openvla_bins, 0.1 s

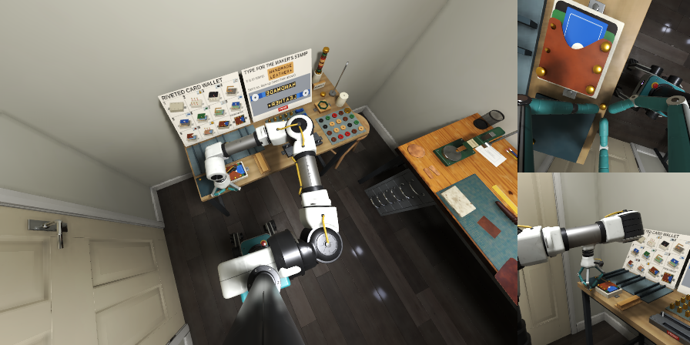R -173 92 1002, 0 36 93, 24 91 -35, 18, tips 0 -16 167, 13 8 167, -13 8 167. Camera 968, 0 -36 -93

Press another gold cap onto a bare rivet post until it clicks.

128 129 132 128 128 128 27 128 128 128 128 128 128 128 128 128
